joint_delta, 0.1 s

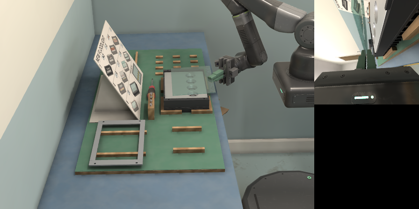R joints 30 77 129 -76 -95 67, 439 10 96, 71 71 -3, -5 0 -100, 3. Torso joints 526. Base. Camera 619 1711 932, 2 -87 -49, -100 -1 -3

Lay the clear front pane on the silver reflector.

R531511482474513504497 B500500500
